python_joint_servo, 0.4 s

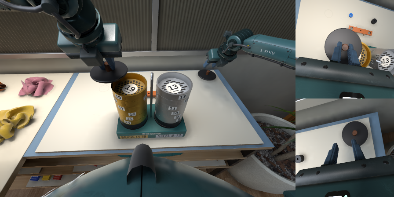R joints 93 46 -102 68 -98 50 25, 676 -347 119, 55 2 -83, 3 -100 0, 36. L joints 119 37 -92 123 -92 88 87, 420 99 289, 51 -1 -86, 0 -100 1, 17. Torso joints 313. Base. Head -2 47. Camera 109 -3 481, 68 -2 -73, -3 -100 0
right.servo_j([1.618, 0.811, -1.778, 1.192, -1.715, 0.879, 0.444])
right.gripper.move(0.036)
left.servo_j([2.085, 0.644, -1.600, 2.149, -1.602, 1.534, 1.516])
left.gripper.move(0.017)
torso.move(0.313)
base.move(0.000, 0.000, 0.000)
head.move(-0.035, 0.819)

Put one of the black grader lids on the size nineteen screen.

right.servo_j([1.503, 0.659, -1.705, 0.785, -1.567, 0.816, 0.157])
left.servo_j([2.091, 0.589, -1.583, 2.195, -1.584, 1.548, 1.616])
left.gripper.move(0.010)
head.move(-0.034, 0.819)
